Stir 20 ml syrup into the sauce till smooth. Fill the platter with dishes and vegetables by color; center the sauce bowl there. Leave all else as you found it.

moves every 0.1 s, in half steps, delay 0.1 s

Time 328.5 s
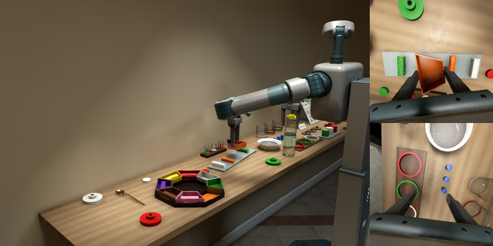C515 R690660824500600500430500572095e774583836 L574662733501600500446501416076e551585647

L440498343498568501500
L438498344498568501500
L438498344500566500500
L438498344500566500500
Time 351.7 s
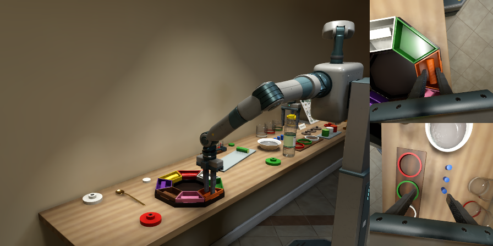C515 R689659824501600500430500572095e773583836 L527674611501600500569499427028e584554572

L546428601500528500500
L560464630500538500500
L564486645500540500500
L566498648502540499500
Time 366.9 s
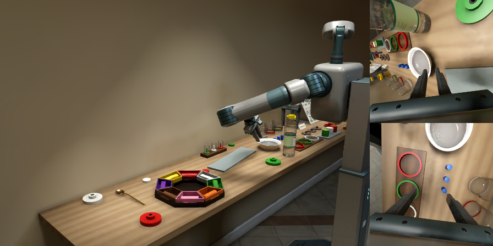C515 R690660825500600500430500572095e773583836 L623664770545579543444562445024e556599665

L501498494
hold
hold
hold
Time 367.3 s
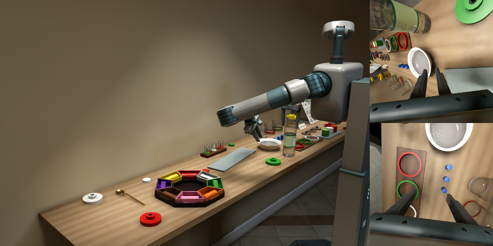C515 R690660825500600500430500572095e773583836 L623664770545579543444562445024e556599665

L509512506
L520524513
L531540522
L538548527
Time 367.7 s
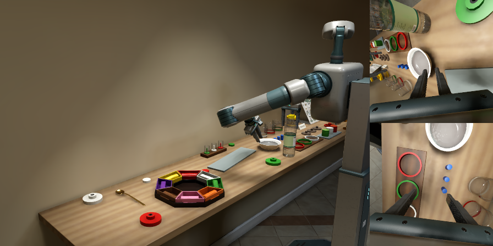C515 R690660825500600500430500572095e773583836 L625667771545579543444562445024e557601668

L539552528
L535550526
L527542522
L520534517
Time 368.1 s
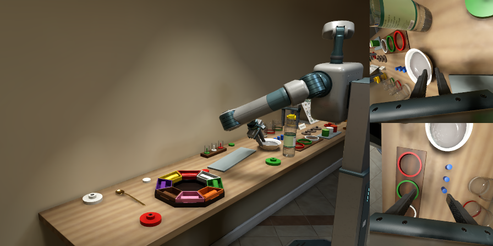C515 R690660825500600500430500572095e773583836 L631675776545579543444562445024e561608674

L513520510
hold
hold
L500500497500500500476
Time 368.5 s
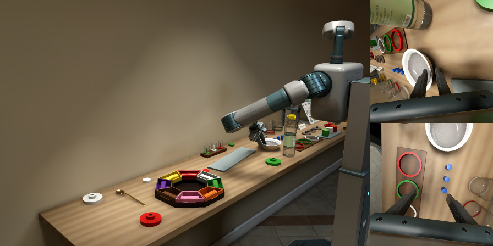C515 R690660825500600500430500572095e773583836 L633679778545579543444562445024e563610676

hold
hold
hold
hold
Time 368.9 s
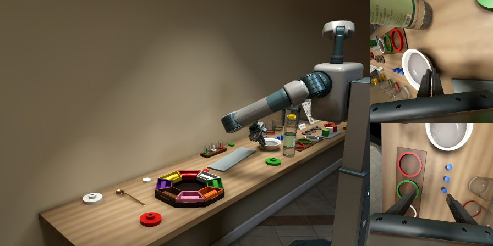C515 R690660825500600500430500572095e773583836 L633679778545578543444562445005e563610676

hold
L499486496
L499468496e491478504
L497442492
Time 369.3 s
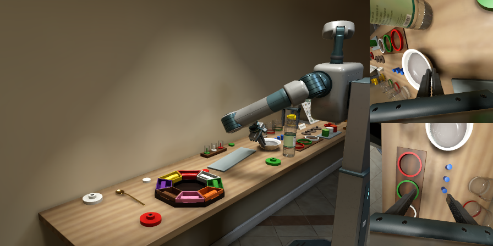C515 R690660825500600500430500572095e773583836 L633679778544579542444561444005e563609676

L494422489
L482420473503498498500
L472430459503494498500
L457452442503488498500
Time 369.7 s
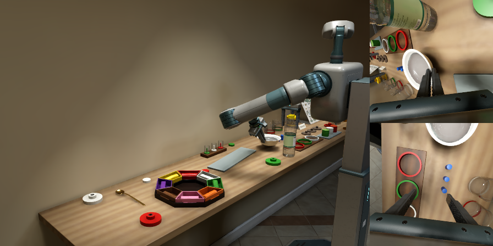C515 R690660825500600500430501572095e773583836 L632669777544580542444561444005e560604675

L448472431503484498500
L442488419502480499500e481482394
L436494411502480499500e484478382
L433496408502480499500e489474378
